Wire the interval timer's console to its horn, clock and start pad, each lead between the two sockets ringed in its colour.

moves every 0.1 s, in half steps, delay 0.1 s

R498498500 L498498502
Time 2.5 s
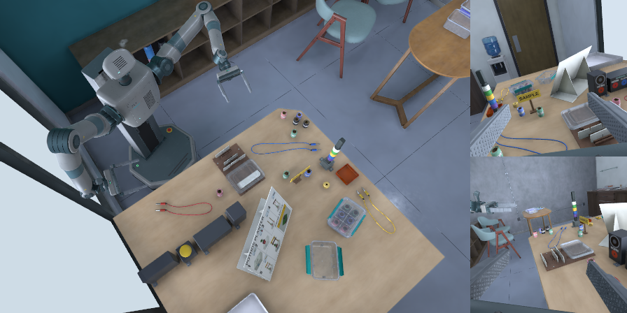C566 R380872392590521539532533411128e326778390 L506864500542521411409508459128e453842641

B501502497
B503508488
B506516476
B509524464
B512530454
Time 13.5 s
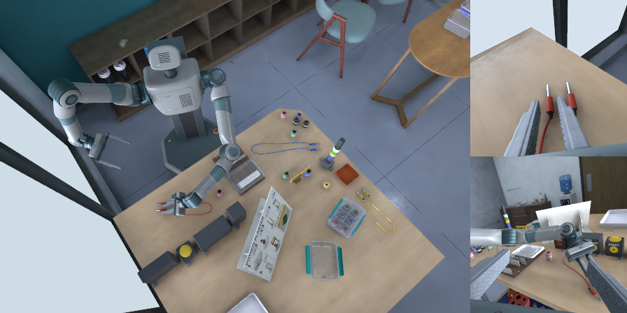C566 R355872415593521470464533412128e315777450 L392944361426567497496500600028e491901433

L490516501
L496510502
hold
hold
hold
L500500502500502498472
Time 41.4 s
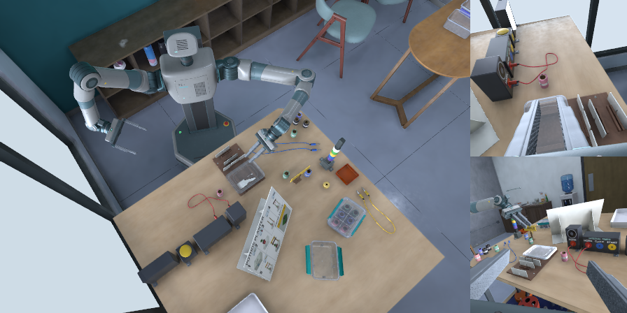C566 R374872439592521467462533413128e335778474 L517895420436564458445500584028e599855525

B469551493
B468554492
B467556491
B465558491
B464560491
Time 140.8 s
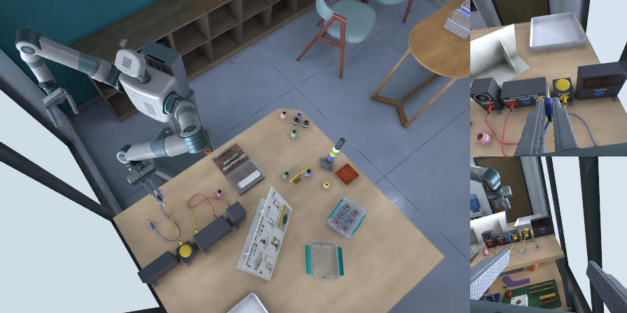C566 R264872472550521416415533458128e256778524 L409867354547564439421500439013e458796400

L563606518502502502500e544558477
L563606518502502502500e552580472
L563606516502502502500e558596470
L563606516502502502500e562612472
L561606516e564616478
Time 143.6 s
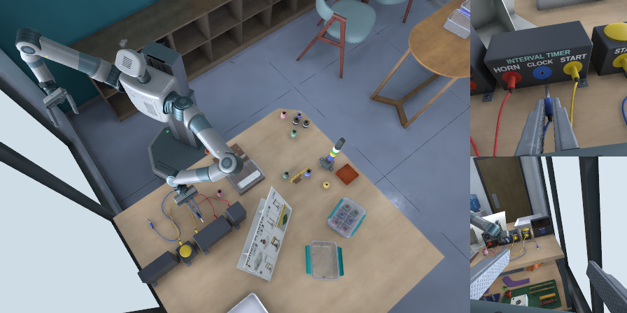C566 R264872472550521416415533458128e256778524 L447936349544567440419500441013e494856396

L530502474
L521500479
L515498483
L513498483
L515498481
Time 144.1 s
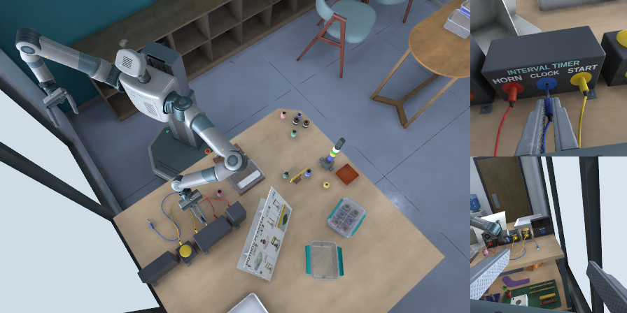C566 R264872472550521416415533458128e256778524 L453937343544567440420500441013e500859401

L517498479
L520498475
L522496473
L524498470
L527498464
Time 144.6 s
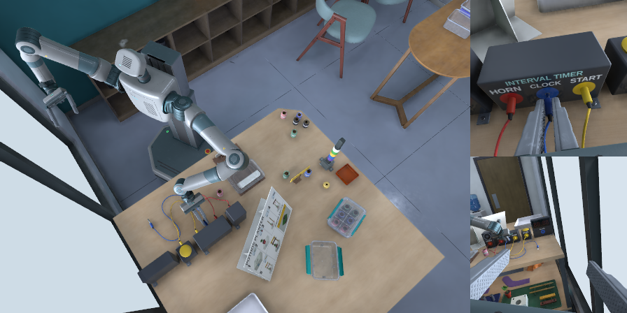C566 R264872472550521416415533458128e256778524 L456937338543568441419500441013e502859403

L531498458
L529498462
L522498473
L513496485
L507496492
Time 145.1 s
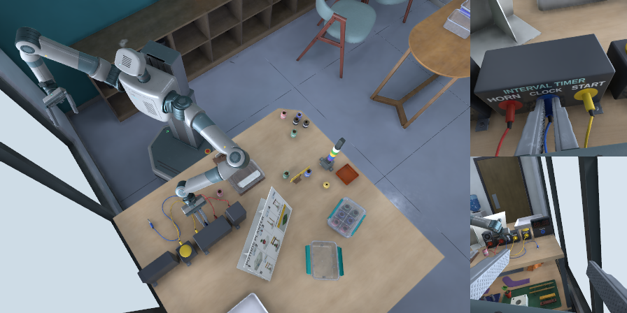C566 R263873472550521416415533458128e256778524 L458937336542570442419500441013e503859404

L502496500
L498496506
L497496508
hold
hold
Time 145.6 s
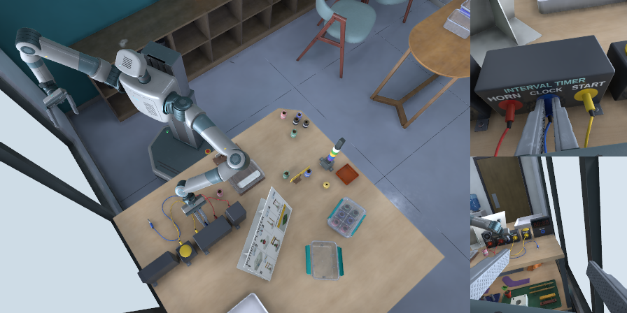C566 R264872471550521416415533458128e256778524 L458937336543568440419499441013e503859403

L500496506500500498515
hold
hold
hold
hold
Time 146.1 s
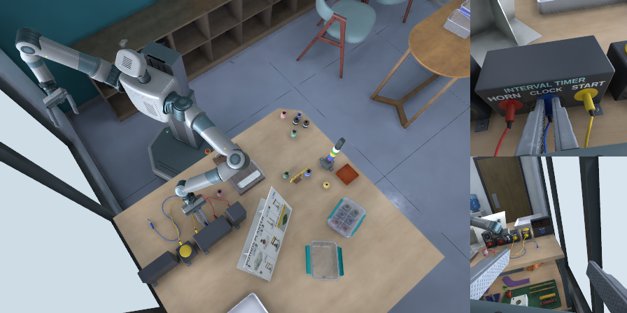C566 R264872471550521416415533458128e256778524 L458937336544567440419500441014e503859403

L498498504
L498496504
L491474513e496488498
L478448525500502500500e500480500
L458436527502514502500
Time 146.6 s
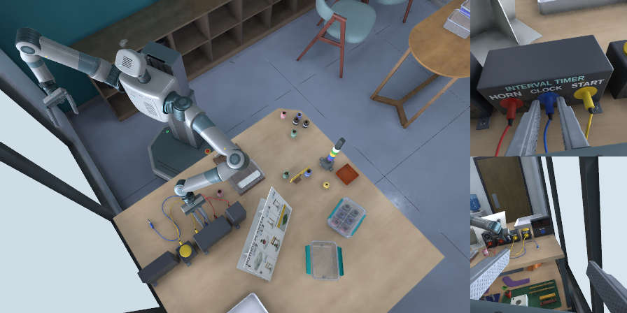C566 R264872471550521416415533458128e256778524 L457936337544567440419500441028e502859403

L442442522504526502500
L433458511508536505500
L430474503508540505500
L430484499508544505500
L430486499508544503500
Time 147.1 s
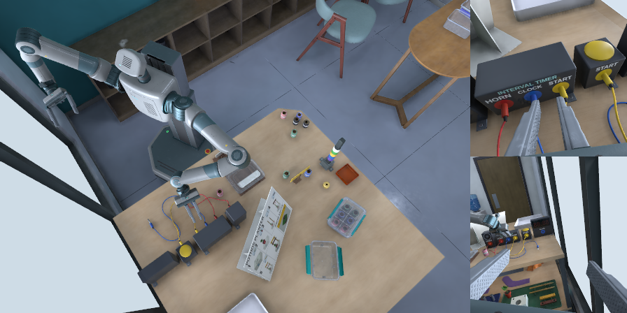C566 R264872472550521416415533458128e256778524 L444925341529570435409500458028e504856405

L432486499510544503500
L430484499510544503500
L430484499510544503500
L430486499508544501500e498486498
L432486499508544501500e494482496
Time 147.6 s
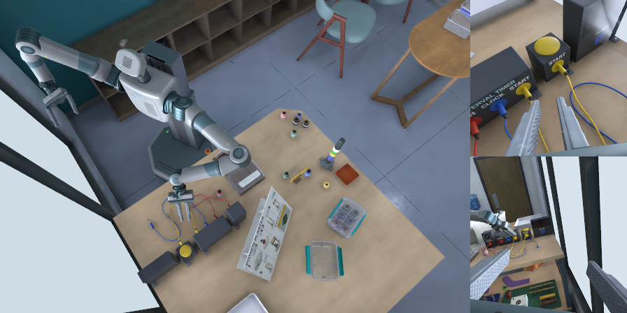C566 R264872472550521416415533458128e256778524 L428922340505576435400500492028e505855406

L432486499508544501500
L432484499510544501500
L434486499508544499500
L438488500508544499500
L442490500506544498500
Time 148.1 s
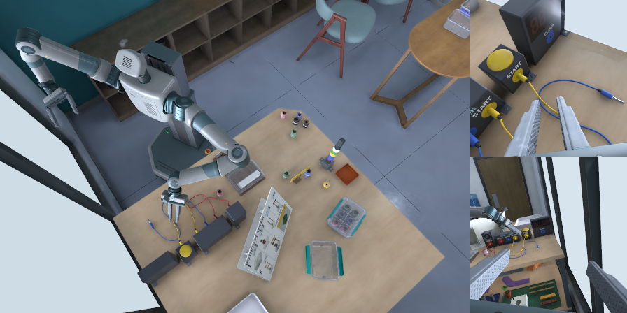C566 R264872472550521416415533458128e256778524 L412919339484580443404500527028e503851404

L446492498506544498500
L450494499504546496500
L456496499504546496500
L462498499504544498500
L466500498502544498500e487488489
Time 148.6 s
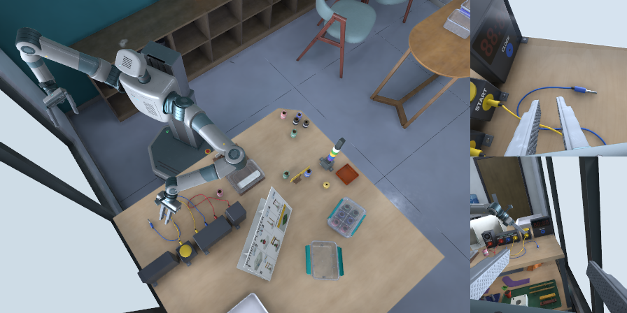C566 R264872471550521416415533458128e256778524 L400918339468584456420500559028e500849401

L470502498502544498500
L474502498500546498500
L476504498500546500500
L478506498500546500500
L478506498500544498500
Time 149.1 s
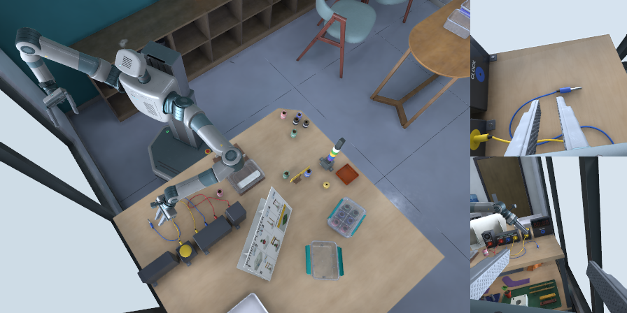C566 R264872472550521416415533458128e256778524 L393919338456585471445500584028e496848398

L478506498500544498500
L478506498500544498500
L478506498500546498500
L478504498500546498500
L480506499500546498500e456502471
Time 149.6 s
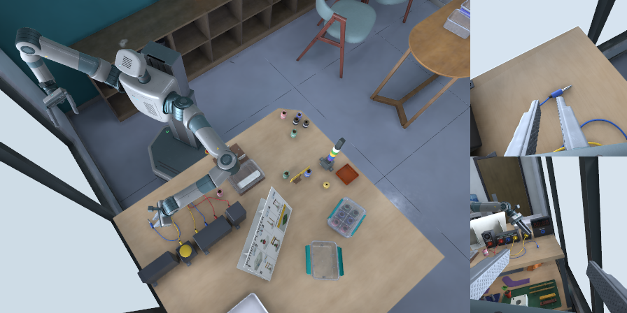C566 R264872471550521416415533458128e256778524 L388921337450586489478500598028e490849394

L482508497500544498500e454504471
L486512495498544498500e452506471
L490516495498544500500
L496524494498544500500
L503530492500544500500
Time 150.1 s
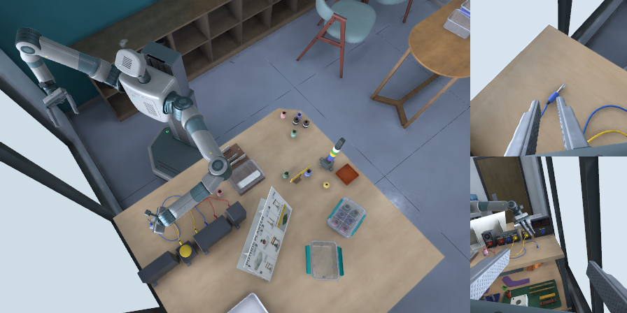C566 R264872471550521416415533458128e256778524 L384924335450586509518500598028e478851386

L509534491500542500500
L513534491500538500500
L515532491498534500500
L515528491498528500500
L513524493498522498500
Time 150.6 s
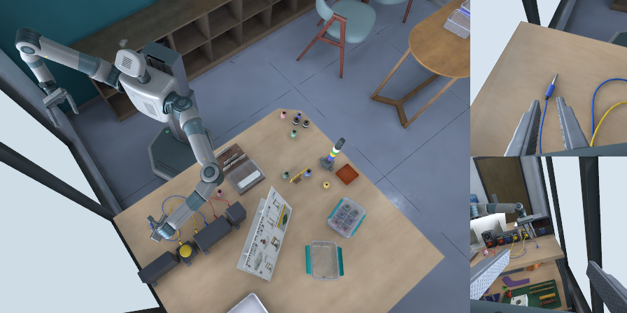C566 R264872471550521416415533458128e256777525 L386931333455586523545500589028e470856382

L508518495498518500500
L504510498
L502504502500504500500
L502498502
hold
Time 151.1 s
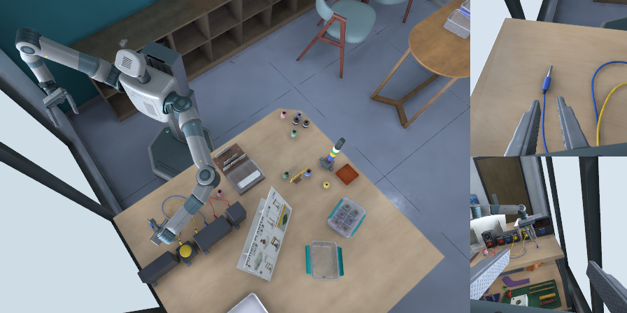C566 R264872471550521416415533458128e256777525 L388936332458586528556500583028e466859380

hold
L492500505500510500500
L483504509500520500500
L473506514500530498500
L469508516500534498500
L471508516500534498500
